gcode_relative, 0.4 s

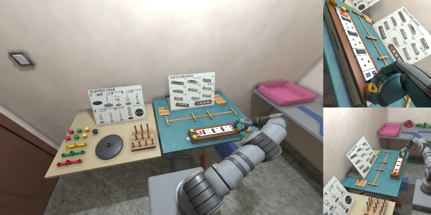R 359 -456 70, 1 0 -100, 90 43 1, 18, tips 12 23 104, 20 53 105, 5 53 105. Base. Head -10 44. Camera 21 143 695, 71 -12 -69, -17 -98 0

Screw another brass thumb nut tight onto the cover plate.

G91 G1 X-0.2 Y-0.3 Z-0.4 A0.1 B0.1 C-44.3 S2.0
M100 (thumb) 0.3 1.2 -0.3
M100 (index) -1.1 -2.2 -1.1
M100 (middle) -0.8 -1.4 0.0
